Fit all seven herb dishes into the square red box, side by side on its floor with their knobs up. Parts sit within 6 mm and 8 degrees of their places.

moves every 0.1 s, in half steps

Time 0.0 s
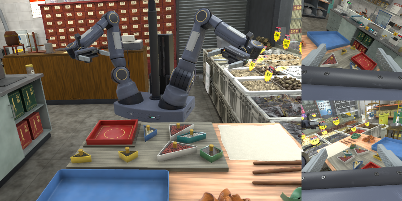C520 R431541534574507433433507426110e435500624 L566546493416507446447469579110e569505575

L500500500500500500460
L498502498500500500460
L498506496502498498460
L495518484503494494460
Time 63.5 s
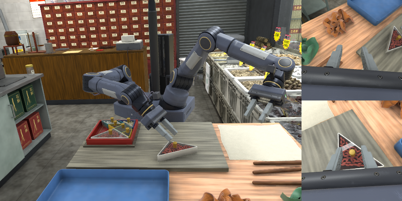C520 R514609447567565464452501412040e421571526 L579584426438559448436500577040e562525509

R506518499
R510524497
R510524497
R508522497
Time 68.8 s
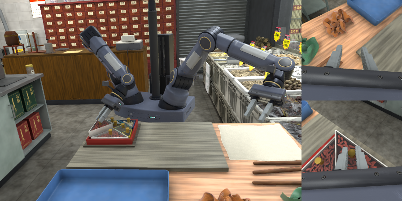C520 R431609491440565453438500578016e419519556 L579584426438559448436500577040e562525508

R500526504
R500522502
R500520502
R498514502
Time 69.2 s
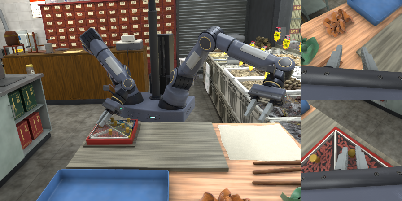C520 R431614491440565453438500578016e420522552 L579584426438559448436500577040e562525508

R498508502
hold
hold
R500500504500500500524
hold
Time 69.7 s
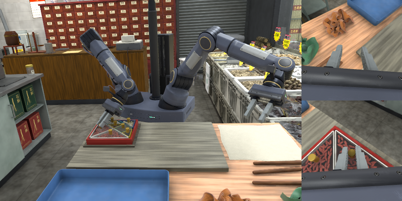C520 R431615491440565453438500578016e420522552 L579584426438559448436500577040e562525508

hold
hold
hold
hold
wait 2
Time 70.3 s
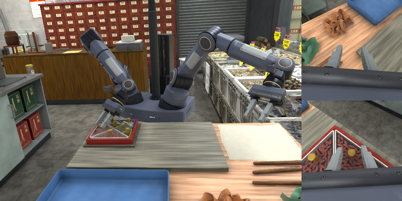C520 R431615491440565453438500578040e420522552 L579584426438559448436500577040e562525508

R500486504
R505472506
R513448515
R524428522
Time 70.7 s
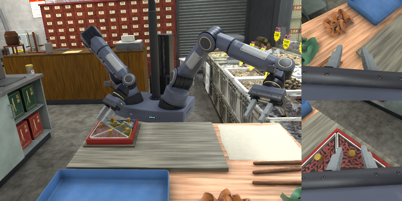C520 R432609493440565453438500578040e420519555 L579585426438559448436500577040e562525508

R533418529
R535422531
R526440526
R516464517
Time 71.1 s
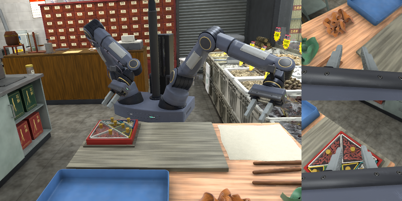C520 R440593499441565453438500578040e422512565 L579584426438559448436500577040e562525508

R507484509
hold
hold
hold
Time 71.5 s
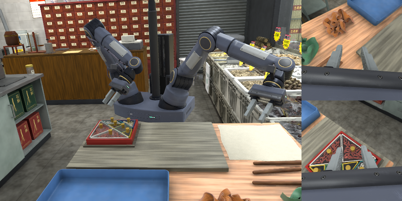C520 R441592499440565453438500578040e423511566 L579584426438559448436500577040e562525508

hold
hold
hold
hold
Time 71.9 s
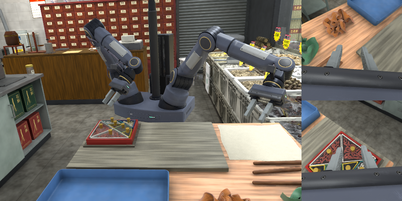C520 R441592499440565453438500578040e423511566 L579584426438559448436500577040e562525508

hold
hold
hold
hold
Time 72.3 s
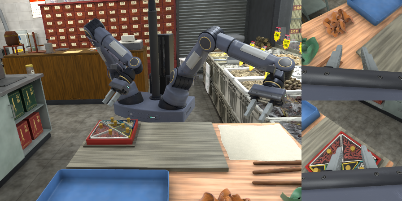C520 R441592499440565453438500578040e423511566 L579584426438559448436500577040e562525508

done
